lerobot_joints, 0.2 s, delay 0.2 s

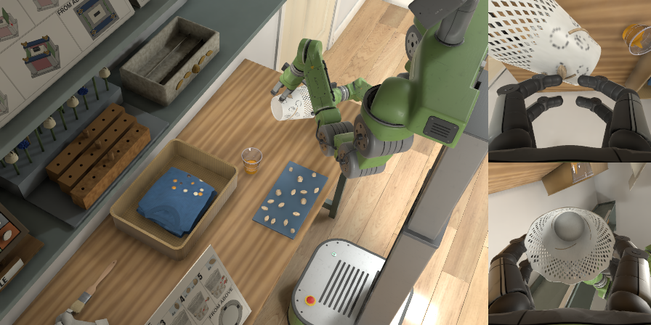R joints 50 -2 22 41 141 -136 -139, 437 -246 161, 57 81 14, -80 51 32, 112, tips 19 -65 147, 18 63 147, -18 63 147, -18 -63 147. L joints -46 18 30 67 30 -121 -12, 505 -177 232, 33 -6 -94, 13 99 -2, 20, tips 18 18 131, 18 -18 130, -18 -17 131, -18 18 130. Torso joints 839. Base. Camera -22 1138 1606, 28 -55 -78, -87 -49 3
{"right_j1.pos": 49.7, "right_j2.pos": -2.5, "right_j3.pos": 21.7, "right_j4.pos": 41.1, "right_j5.pos": 140.7, "right_j6.pos": -136.0, "right_j7.pos": -139.1, "right_grip.pos": 89, "right_thumb_x.pos": 18.6, "right_thumb_y.pos": -64.8, "right_thumb_z.pos": 147.0, "right_index_x.pos": 18.4, "right_index_y.pos": 63.4, "right_index_z.pos": 147.2, "right_middle_x.pos": -18.4, "right_middle_y.pos": 63.5, "right_middle_z.pos": 147.2, "right_ring_x.pos": -18.4, "right_ring_y.pos": -62.6, "right_ring_z.pos": 147.2, "left_j1.pos": -46.5, "left_j2.pos": 17.7, "left_j3.pos": 29.7, "left_j4.pos": 66.8, "left_j5.pos": 29.9, "left_j6.pos": -121.0, "left_j7.pos": -12.5, "left_grip.pos": 16, "left_thumb_x.pos": 18.1, "left_thumb_y.pos": 18.1, "left_thumb_z.pos": 131.2, "left_index_x.pos": 18.4, "left_index_y.pos": -17.9, "left_index_z.pos": 130.3, "left_middle_x.pos": -18.4, "left_middle_y.pos": -17.5, "left_middle_z.pos": 130.5, "left_ring_x.pos": -18.4, "left_ring_y.pos": 17.7, "left_ring_z.pos": 130.5, "t1.pos": 839.1, "forward.pos": 0.0, "left.pos": 0.0, "turn_left.pos": 0.0}

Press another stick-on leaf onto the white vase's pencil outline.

{"right_j1.pos": 49.7, "right_j2.pos": -2.4, "right_j3.pos": 21.6, "right_j4.pos": 41.0, "right_j5.pos": 141.0, "right_j6.pos": -136.1, "right_j7.pos": -139.1, "right_grip.pos": 77, "right_thumb_x.pos": 18.2, "right_thumb_y.pos": -38.0, "right_thumb_z.pos": 149.9, "right_index_x.pos": 19.4, "right_index_y.pos": 18.6, "right_index_z.pos": 148.1, "right_middle_x.pos": -17.4, "right_middle_y.pos": 22.4, "right_middle_z.pos": 148.2, "right_ring_x.pos": -17.4, "right_ring_y.pos": -25.4, "right_ring_z.pos": 148.3, "left_j1.pos": -47.4, "left_j2.pos": 18.7, "left_j3.pos": 29.4, "left_j4.pos": 65.7, "left_j5.pos": 29.4, "left_j6.pos": -120.6, "left_j7.pos": -11.8, "left_grip.pos": 16, "left_thumb_x.pos": 18.2, "left_thumb_y.pos": 18.0, "left_thumb_z.pos": 131.2, "left_index_x.pos": 18.4, "left_index_y.pos": -18.3, "left_index_z.pos": 130.2, "left_middle_x.pos": -18.4, "left_middle_y.pos": -16.9, "left_middle_z.pos": 130.5, "left_ring_x.pos": -18.4, "left_ring_y.pos": 17.6, "left_ring_z.pos": 130.5, "t1.pos": 839.1, "forward.pos": -0.1, "left.pos": 0.0, "turn_left.pos": 0.0}
